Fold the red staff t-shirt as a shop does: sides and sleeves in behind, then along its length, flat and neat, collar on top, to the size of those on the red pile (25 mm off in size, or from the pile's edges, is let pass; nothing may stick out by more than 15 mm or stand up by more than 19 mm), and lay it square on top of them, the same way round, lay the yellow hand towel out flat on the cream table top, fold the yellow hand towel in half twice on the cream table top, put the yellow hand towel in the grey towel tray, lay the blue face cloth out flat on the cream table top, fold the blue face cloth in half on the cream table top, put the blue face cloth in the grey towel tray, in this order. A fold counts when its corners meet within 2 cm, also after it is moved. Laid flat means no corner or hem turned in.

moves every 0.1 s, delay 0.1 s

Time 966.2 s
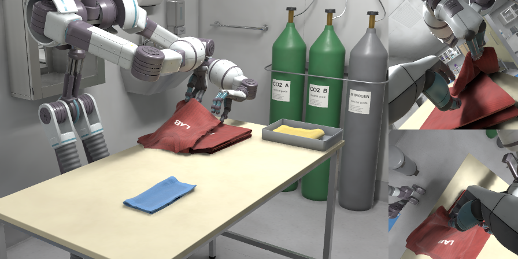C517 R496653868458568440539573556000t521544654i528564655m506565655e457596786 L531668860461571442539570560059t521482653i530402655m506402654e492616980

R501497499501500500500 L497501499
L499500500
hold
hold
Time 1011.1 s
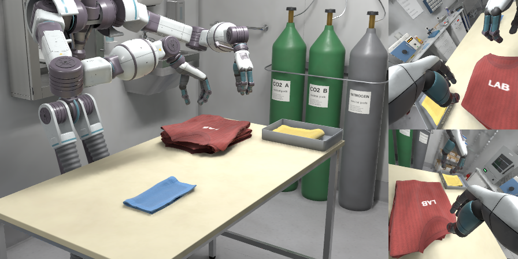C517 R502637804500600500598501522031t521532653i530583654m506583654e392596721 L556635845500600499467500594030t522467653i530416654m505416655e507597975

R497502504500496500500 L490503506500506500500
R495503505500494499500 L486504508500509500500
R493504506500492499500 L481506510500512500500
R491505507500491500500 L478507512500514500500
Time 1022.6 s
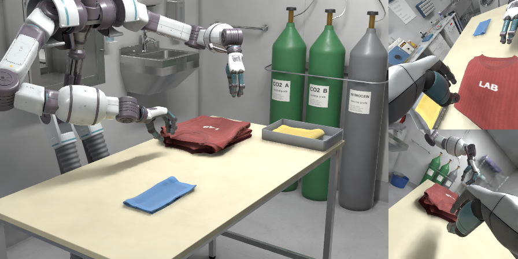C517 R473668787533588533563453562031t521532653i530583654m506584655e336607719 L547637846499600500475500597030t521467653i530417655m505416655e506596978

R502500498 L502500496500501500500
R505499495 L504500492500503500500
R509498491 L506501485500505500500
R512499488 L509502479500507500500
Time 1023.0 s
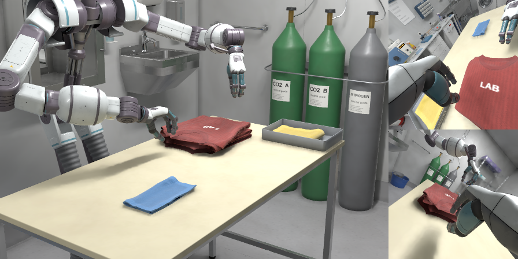C517 R474667786533588533563453562031t521532653i530583654m506584655e336608719 L548637843499600500478500598030t521467653i530417655m505416655e507597976

R515499484 L512501473500509499500
R518498481 L514501469500510499500
R521497479e516502500 L515501466500511500500
R522498478e518502500 L515502464501512500500
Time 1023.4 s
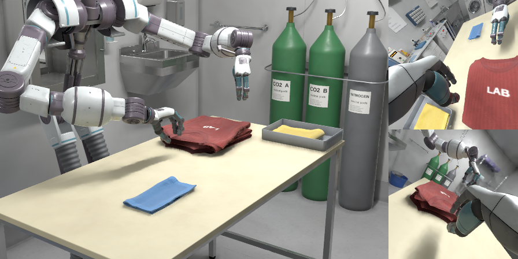C517 R481667779533588533563453562031t521532653i530583654m506584655e341609719 L553638831500600500492500600030t521467653i530417655m505416655e512603962

R524497477e519502500 L515501463500513499500
R524498477e520504501 L514503463500513499500
R524497477e521503501 L513502465500512499500
R524498479e521503501 L510501467500512499500
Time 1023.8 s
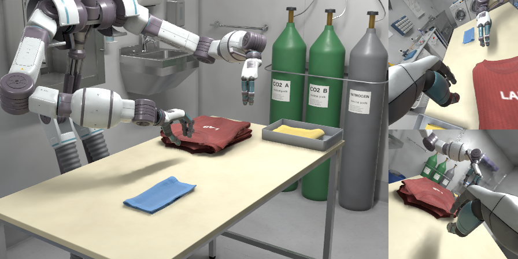C517 R492665769533588533563453562031t521532653i530583654m506584655e349611720 L560639815500600500511500599030t521467653i530417655m505416655e518607942

R523498481e521503502 L507502471500511499500
R522499482e520503502 L504503474500510500500
R522499485e521502503 L501503478500509500500
R523502486e523503504 L499506480500509499500
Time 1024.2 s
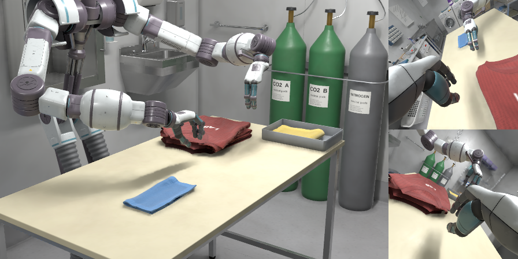C517 R502665761533588533563453562031t521532653i530583654m506584655e358612720 L563640803500600500528500596030t521467653i530417655m505416655e521607925

R526501487e525503504 L499507481499509499500
R527503488e527503505 L498510481500508500500
R527504488e528503506 L497512481500508500500
R527501488e528501507 L497509481500508500500
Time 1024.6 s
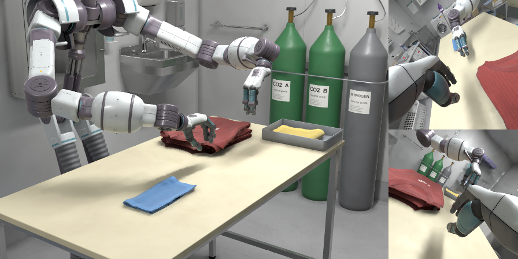C517 R513666755533588533563453562031t521532653i530583654m506584655e369614723 L562644795500600500540500592030t521467653i530417655m505416655e521608914

R523503491e525501507 L496511484500507500500
R520502493e522501506 L497509487500506500500
R515501495e516500505 L497506491500505499500
R509502497e510500503 L498504494500503499500
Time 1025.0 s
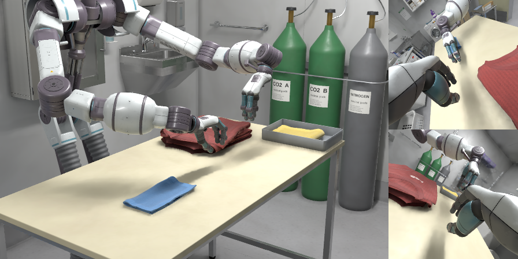C517 R523667751533588533563453562031t521532653i530583654m506584655e381614726 L561648788500600500549500587030t521467653i530417655m505416655e521608904

R505501498
hold
R500499500
hold
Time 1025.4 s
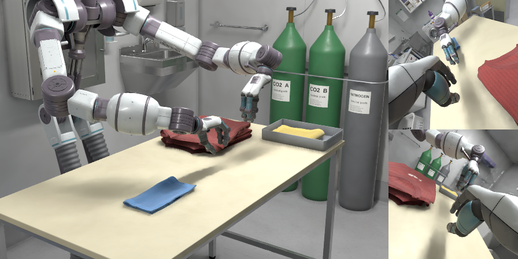C517 R525667751533588533563453562031t521532653i530583654m506584655e384615727 L560649787501600500551499586030t521467653i530417655m505416655e521608902

hold
hold
R499501499 L500501500501498500500t500503500i500497500m500498500
R498501498 L499501500501495500500t500506500i500493500m500494500
R497501497 L497501500502491500500t500509500i500490500m500491500
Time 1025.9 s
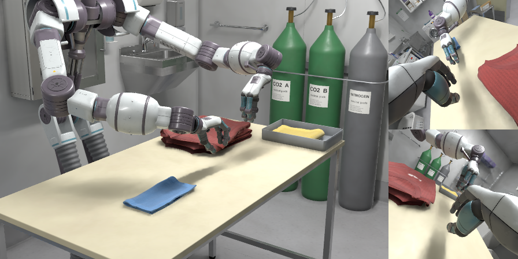C517 R524667751533588533563453562031t521532653i530583654m506584655e383615727 L560649787501600501550499587031t521468653i530417655m505416655e521608902

R496500497 L496501500503488499500t500511500i500489500m500490500
R496500497 L495501500504486499500t500511500i500490500m500489500
R497501497 L495502501505485499500t500511500i500490500m500489500
R497502497 L495502501505484499500t500509500i500492500m500492500
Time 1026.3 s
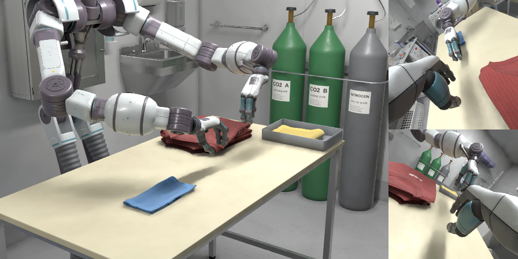C517 R523668749534588533563453562031t521532653i530583654m506584655e382615726 L559649787501600506534494594055t521480653i530404655m505404655e520609906

R497502497 L495503501505484499500
R497501497 L495503500505484499500
R497501497 L495503500505484499500
R496501497 L494502500505484499500
